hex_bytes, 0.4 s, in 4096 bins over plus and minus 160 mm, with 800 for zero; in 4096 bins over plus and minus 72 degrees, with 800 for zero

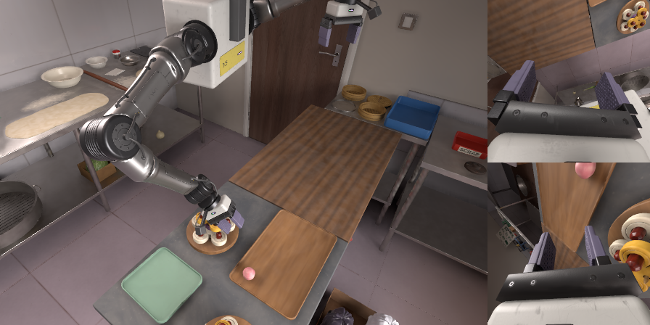R -12 780 614, 65 73 -21, -72 68 11, 48. L 296 278 930, -1 100 -2, -92 -2 -39, 94. Base. Camera 1740, 2 64 77, 100 -3 0

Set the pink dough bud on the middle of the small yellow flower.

9AF7929E78987DB4447E7800800800800800800000800800800
